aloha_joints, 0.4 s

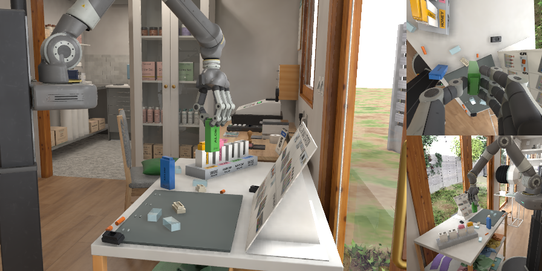R joints -4 32 -31 111 1 46 16, 523 -222 254, -2 -13 -99, 49 -87 11, 21, tips 0 -24 175, 30 19 178, 0 20 178, -30 19 178. Torso joints 893. Base. Camera -69 -1455 438, 41 90 -17, 91 -41 1
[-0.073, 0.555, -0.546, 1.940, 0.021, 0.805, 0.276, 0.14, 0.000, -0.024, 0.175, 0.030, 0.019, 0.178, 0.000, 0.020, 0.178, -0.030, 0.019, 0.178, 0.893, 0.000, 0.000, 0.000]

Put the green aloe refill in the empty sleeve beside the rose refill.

[-0.285, 0.639, -0.564, 1.780, -0.030, 0.945, 0.517, 0.04, 0.000, -0.002, 0.167, 0.030, 0.008, 0.174, 0.000, 0.007, 0.173, -0.030, 0.006, 0.173, 0.893, 0.000, 0.000, 0.001]
